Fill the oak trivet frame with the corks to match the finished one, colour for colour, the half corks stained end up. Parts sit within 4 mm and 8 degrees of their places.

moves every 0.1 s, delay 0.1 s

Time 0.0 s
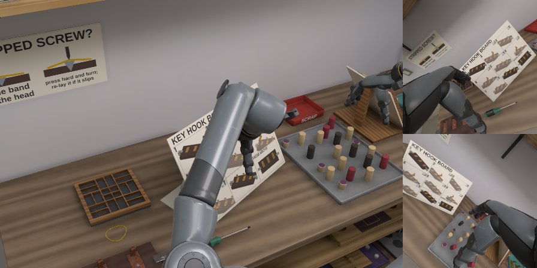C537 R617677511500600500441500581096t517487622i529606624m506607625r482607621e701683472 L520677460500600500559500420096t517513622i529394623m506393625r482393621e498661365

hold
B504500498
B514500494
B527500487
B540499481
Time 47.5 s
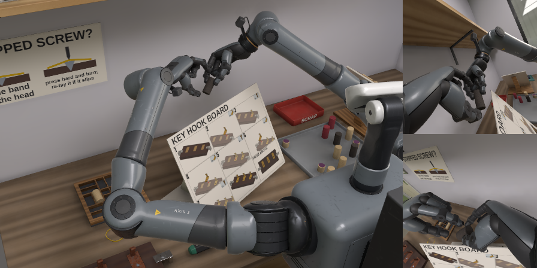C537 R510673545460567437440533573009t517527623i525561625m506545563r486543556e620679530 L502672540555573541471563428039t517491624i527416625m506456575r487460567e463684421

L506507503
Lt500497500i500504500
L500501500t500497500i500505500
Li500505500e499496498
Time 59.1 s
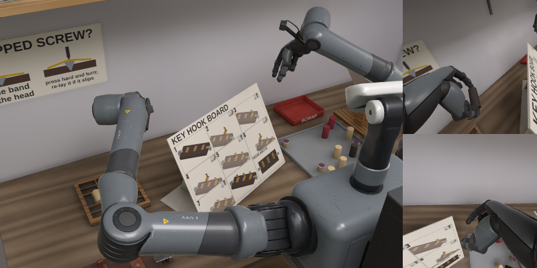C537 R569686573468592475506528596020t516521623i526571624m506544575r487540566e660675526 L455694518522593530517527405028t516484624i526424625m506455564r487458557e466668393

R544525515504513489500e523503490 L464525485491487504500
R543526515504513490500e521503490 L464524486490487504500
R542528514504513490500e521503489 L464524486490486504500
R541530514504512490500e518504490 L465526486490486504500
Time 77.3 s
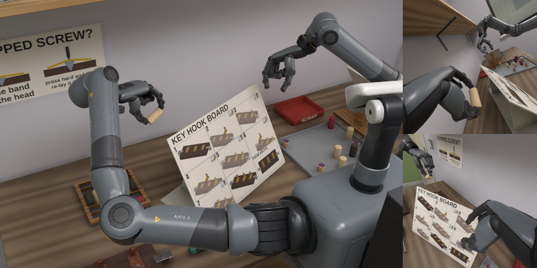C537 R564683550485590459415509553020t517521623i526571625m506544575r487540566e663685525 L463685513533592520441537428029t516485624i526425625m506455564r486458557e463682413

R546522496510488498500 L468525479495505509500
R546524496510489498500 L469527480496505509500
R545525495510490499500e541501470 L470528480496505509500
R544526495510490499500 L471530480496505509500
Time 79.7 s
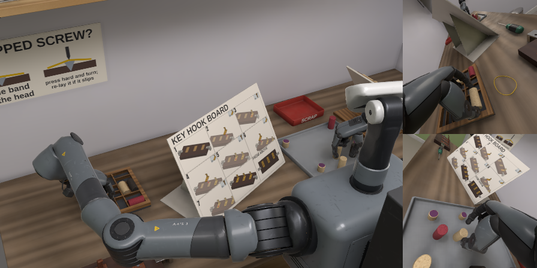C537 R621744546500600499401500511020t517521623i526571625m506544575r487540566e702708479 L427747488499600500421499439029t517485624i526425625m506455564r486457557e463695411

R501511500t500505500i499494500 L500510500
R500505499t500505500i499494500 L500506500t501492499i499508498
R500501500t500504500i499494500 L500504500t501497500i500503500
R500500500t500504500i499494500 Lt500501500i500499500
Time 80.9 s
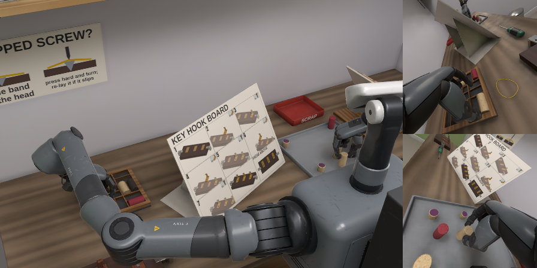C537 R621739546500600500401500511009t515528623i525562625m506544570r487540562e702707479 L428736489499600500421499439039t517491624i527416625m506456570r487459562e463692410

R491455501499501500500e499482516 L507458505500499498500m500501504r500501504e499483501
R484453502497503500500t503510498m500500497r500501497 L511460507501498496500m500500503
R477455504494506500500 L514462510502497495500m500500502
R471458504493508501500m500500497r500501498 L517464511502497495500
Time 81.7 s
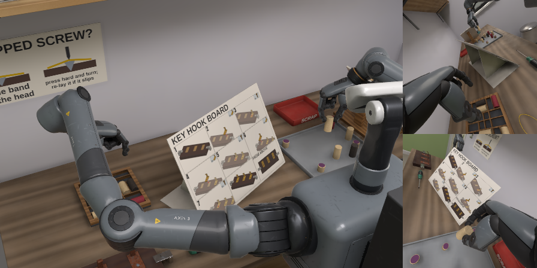C537 R599704548497598483404502528009t516528623i525562625m506545564r487542557e693685502 L442704498512599506427512433039t517491624i527416625m506456575r487460566e463683412

R458472505490510502500 L525471517503496493500
R456473505490510502500 L526472517503496493500e501493503
R455475504491510502500 L527473518504496493500
R455476504491510502500 L527474518504496493500
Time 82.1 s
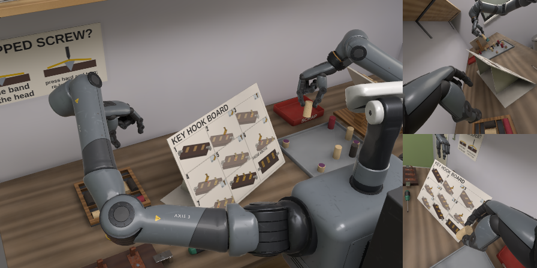C537 R580692549492595469409506541009t516528623i525562625m506545564r486542557e678685516 L453692506521597511432523430039t517491624i527416625m506456575r487460566e463681413

R455477503490510502500 L526474517504496492500
R454478503490511502500 L527474517504496491500
R454480503490511502500 L527474518504496491500
R454481503490511502500 L527475518505495491500
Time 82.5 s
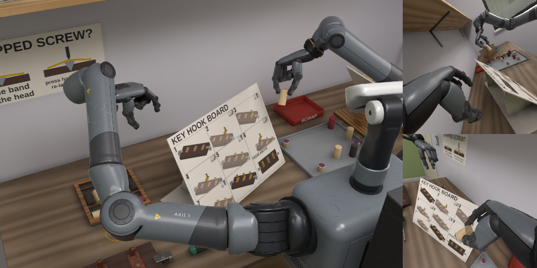C537 R560682550484588456416512554009t516528623i525562625m506545564r486542557e660683526 L465680514532593518440535428039t517491624i527416625m506456575r487460566e463681416

R453483502490511502500 L528476517505494490500
R452484501490511502500 L528476517505494489500e500499501
R452486501490511502500 L528477517506494488500e500500499
R452488500489512502500 L529479518506494488500e500501500
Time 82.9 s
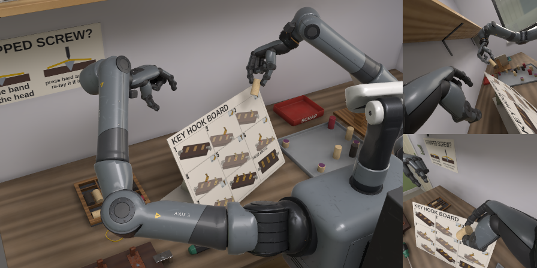C537 R542675550476581447424519563009t516528623i525562625m506545564r486542557e646680530 L476671522542587527451546426039t517491624i527416625m506456575r487460566e463681417

R452490499489512502500 L531484519506494488500
R452493497489512502500 L533489521506494489500
R456497494490511502500 L530496520505495491500
R463502492492509502500 L526502517503496493500
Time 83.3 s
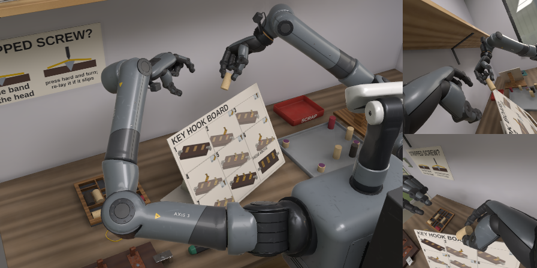C537 R518671548464570438437530571009t516528623i525562625m506545564r486542557e626676530 L492664532553575539468560427039t517491624i527416625m506456575r487460566e463683418

R475505492495506502500 L519505513502497496500
R485507492 L513506508501499498500
R493505495 L507504504
hold
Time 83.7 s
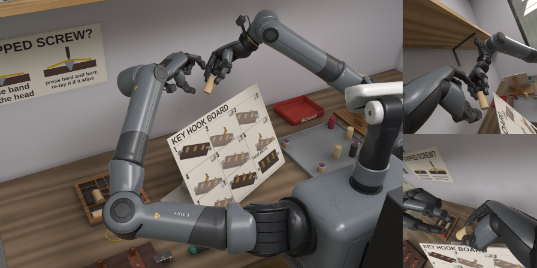C537 R510673545460567437440533573009t516528623i525562625m506545564r486542557e621677530 L498666536556572541472563427039t517491624i527416625m506456575r487460566e463685419

hold
hold
L507509505501500500500
L513517510
L515518511501501500500
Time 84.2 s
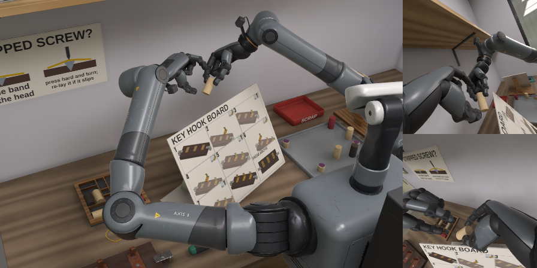C537 R510673545460567437440533573009t516528623i525562625m506545564r486542557e621677530 L500669538556572542472563428039t517491624i527416625m506456575r487460566e463686420

L512514509t500498500i500502500e501503505
Rt504510498m500500499r500501499 L508510506t500496500i500504500
L504504502i500505500
Lt500497500i500505500
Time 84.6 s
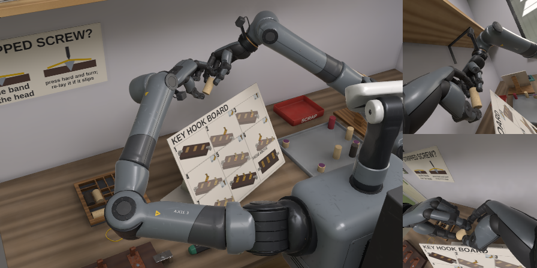C537 R510673545460567437440533573010t517528623i525562625m506545564r486543557e621677530 L504674541556572542471564429036t517489624i527418625m506456575r487460566e464687422

L500500500t500497500i500505500
Lt500497500i500505500
Rt501508498i499492497 Lt500497500i500501500
R500499499t501503499i500497499 L499499499t500496500
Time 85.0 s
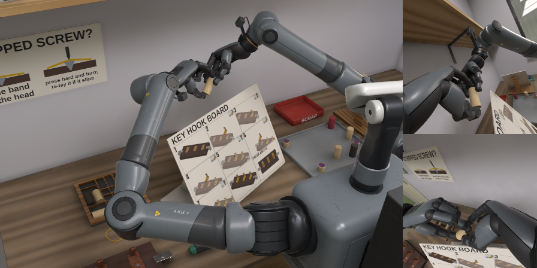C537 R510673545460567437440533573010t518528624i525562625m506545563r486543556e621677530 L504675541556572542472564429030t517486624i526423625m506456575r487460566e464688422

R499498499t500499500i500501500 L498498499t500498500i500505499
R499496499t500499500i500501500 L498498498t500495499i499510498m500500497r500499498
R501495500t500498500i500501500 L497497498t501491499i499513498r500500497
R507493504t500498500i500502500 L494495496t501490499m500500497r500500497
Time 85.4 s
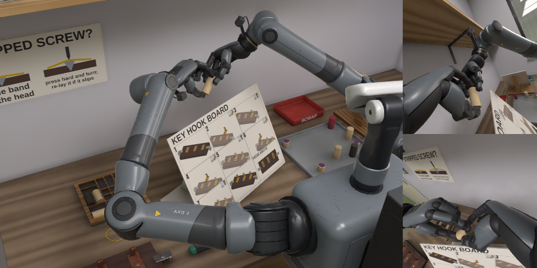C537 R510672545460567437440533573012t518526624i525564625m506545563r486543556e621676530 L503674541556572542472564429029t516485624i526425625m506456573r487459565e463687422

R515492508502498500500t500495500i501507500m500499502r500499502 L490492493500500501500t501489499m500500497r500500497
R526494508505493501500i501508499m500499505r500498505 L483494488498502504500m500500497r500500497
R535498505508489501500i500505500m500500506r500497506e525502503 L476497485497504507500m500500497r500500497
R542505502510486501500t499499500i500501500m500500506r500498506e531506503 L471505487496505509500
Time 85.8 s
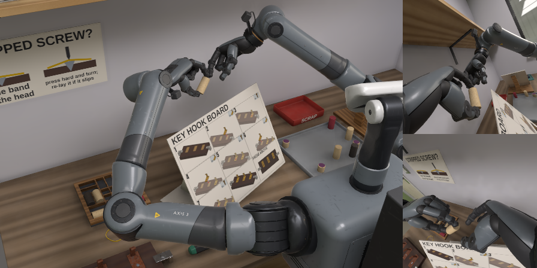C537 R518670548463570438435528571020t517522624i526572625m506544567r487541560e628676531 L497672537554574540468562428028t516485624i526425625m506456569r487460561e463686420

R545512499510485500500m500500506r500499505e535512501 L470513490495505509500t502489499m500500497r500499497
R547517497510484500500m500499505r500500504e537516499 L470519493495505509500
R547520496511484501500e541516496 L471523494496505509500t503489499m500500497r500499498
R547523494511484501500e542515493 L472525494496505509500
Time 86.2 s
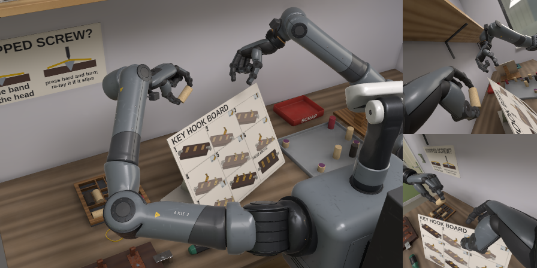C537 R535675548474578443422518560021t517521624i526572625m506544573r487540565e640680531 L486677532547582532457553427028t516485624i526425625m506456566r487459558e463685421

R547524492510484500500 L473525494496505509500
R548524492510484500500 L474525494496505509500m500499498r500499499
R548524492510484501500 L474527492495505510500
R547523491510485501500 L475526490495505510500
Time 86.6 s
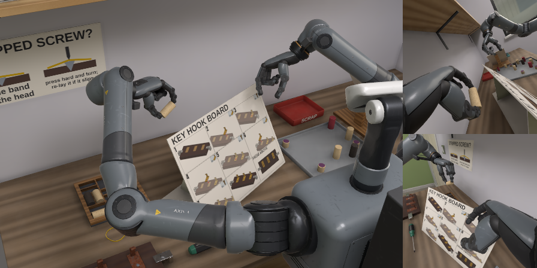C537 R556685545485586452410508543020t517521624i526572625m506543574r487540566e658687527 L473688529538589524445542428028t517485624i526425625m506456564r487458557e464686424

R547523491510485500500 L477526488496505510500
R548523490511484500500 L479526486496505510500
R548522490511484500500 L480527483495505510500e499498495
R548522490510484500500 L482527481495506510500e499499492
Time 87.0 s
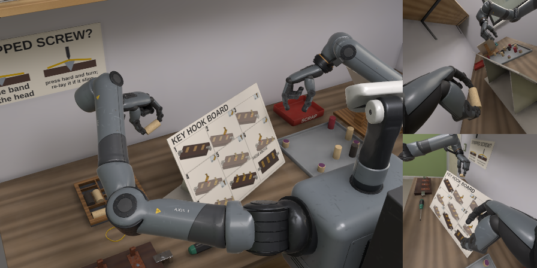C537 R580697542494594466402501520020t517521624i526572625m506543574r487540566e679691515 L462702523524596514433527431029t517485624i526425625m506455563r486457557e464687424

R548522489510484500500 L483526480495506510500e499500490
R548522489510484501500 L486528480495505510500
R547524489510484501500 L488529481496504509500
R546527489510484500500 L489532483497504508500
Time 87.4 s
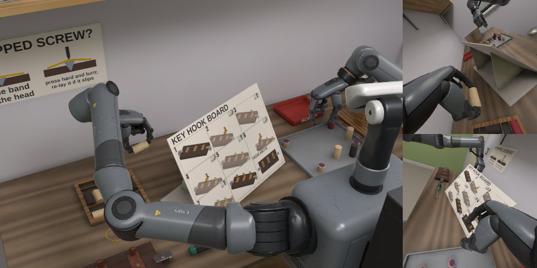C537 R601706538498598481400498497020t517521624i526572625m506543574r487540566e693693500 L454714514511599505425512435029t517485624i526425625m506455563r486457557e463688419

R544530489510485500500 L490534487497504507500
R540536491510486500500 L491536491497503506500
R535540492508488500500 L493537494498502504500
R526541494505492500500 L496535496499502502500
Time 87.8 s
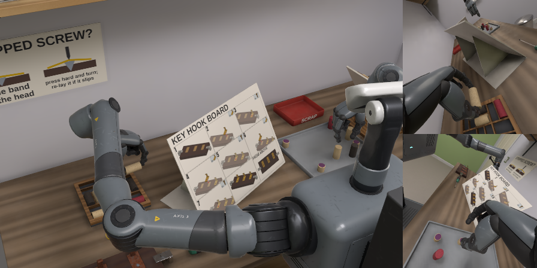C537 R619721534500600496403499475020t517521624i526572625m506543574r487540566e700706485 L450729508502600501421502439029t517485624i526425625m506455563r486457557e463692416

R517538496503496500500 L497530498
R509531498501498499500 L498522499e501505498
R504522499 L499515499e500501499
R501511500 L500507500
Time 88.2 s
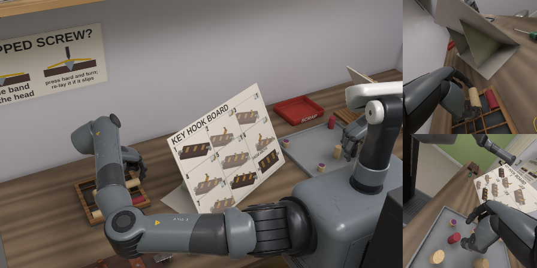C537 R625735533500600500405500469020t517521624i526572625m506543574r487540566e701711478 L448741507501600500420500440029t517485624i526425625m506455563r486457557e464694416

hold
R500500500 L500500500
hold
R501502500 L500501500
R501511500 L501508501499499501500
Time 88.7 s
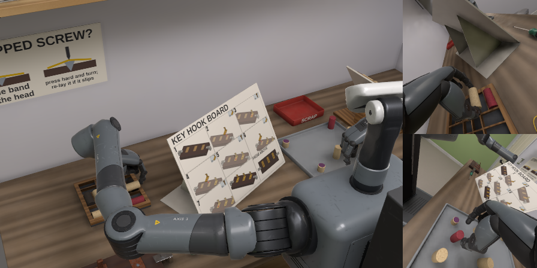C537 R625737533500600500405500469020t517521624i526572625m506543574r487540566e701712477 L448742507500600500420500440029t517485624i526425625m506455563r486457557e464695416

R500520499 L501516501
R500522499 L501517501
R500518500t500503500i500497500 L500514501500500501500
R500512500t500505500i499495500 L500510500
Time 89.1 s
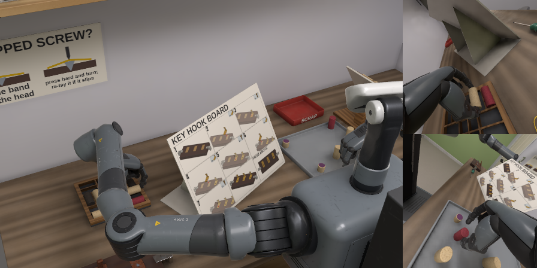C537 R625745533500600500405500469020t517521624i526571625m506543574r487540566e701714475 L449748508499600499420499439029t517485624i526425625m506455563r486457557e464697417

R500506500t500505500i499495500 L500506500t501491499i499508499
Rt500504500i499495500 L500503500t500497500i500503500
Rt500504500i499495500 L500502500t500501500i500499500
Rt500504500i499495500 Lt500502500i500499500
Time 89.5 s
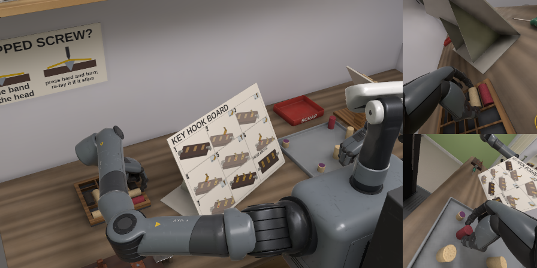C537 R625747533500600500405500469012t517526624i525566625m506543574r487540566e701714475 L449751508499600499420498439029t517485624i526425625m506455563r486457557e464698417

Rt501500500i500498500 Lt500502500i500498500
Rt501504499i500495498r500500499 L500494500t500502500i500498500
R500499500t501508498i499491497m500500497r500500497 L500486500t500505500i500494500m500500502r500501502
R500491500t501511497i499490497 L500476500t501504500i501494500m500501506r500501505
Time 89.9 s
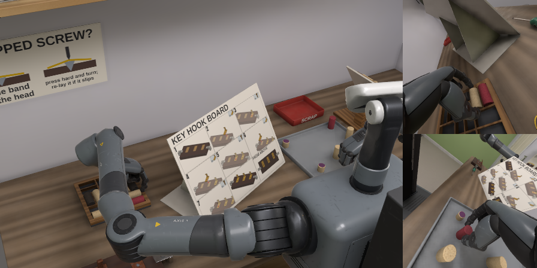C537 R625747533500600500405500469010t517527624i525563625m506543574r487540566e701714475 L449750508499600499420498439033t516488624i526422625m506455563r486457557e464698417

R500480500i499491497m500500497r500500497 L500470500t500502500m500500506r500501505
R499468500t501511498i499490497m500500497r500500497 L501466500m500500506r500501506
R497458501t502510498m500500497r500500497 L502464501m500500505r500501505
R490453503498502500500m500500497r500500497e499482521 L503463501500499499500m500501505r500501504
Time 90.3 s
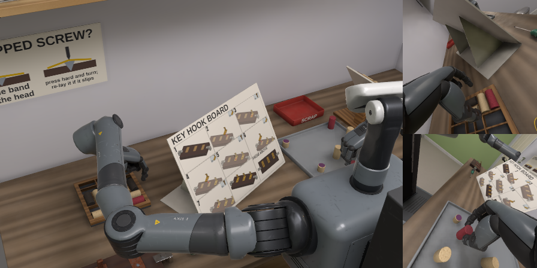C537 R625739533500600500405500469008t516528623i525563625m506544570r487540562e701713477 L449738508499600499420499439039t517491624i527417625m506455570r487459562e463694416

R481453505496505500500 L505463502501499498500
R472456507494509499500m500500497r500501497 L506464503502498496500e499487500
R465461509492512499500 L507465504502497495500e499487502
R460467510490514500500 L508465505502497495500e500490502
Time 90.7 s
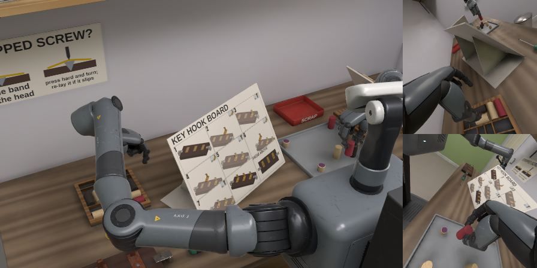C537 R618719534501600495403500476008t516529623i525563625m506544567r487541559e699703488 L451722509502600501422502438038t517491624i527417625m506456574r487460566e463688416

R457472511489515500500m500501498r500501499 L510465505502497494500e500493503
R455475511489516500500 L511465506503497493500e500492503
R454478511490516500500e475492532 L512467507503497493500
R453479511490516500500 L513467508503496493500
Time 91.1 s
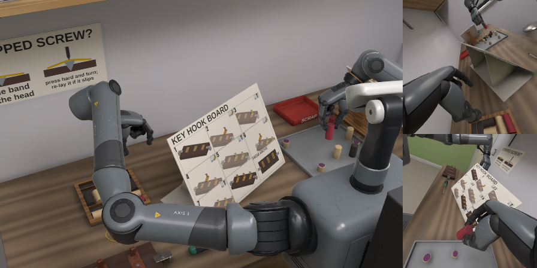C537 R599706538500598479400500498009t516529623i525563625m506544564r487542557e691690503 L455707511510599505425511434038t516491624i527417625m506456575r487460566e463684417

R452480511489515500500 L515468508503496492500
R452479511490515500500 L516467508504496492500e500491501
R452480510490516500500 L517470508504495491500
R452479509490516500500 L518470509504495491500
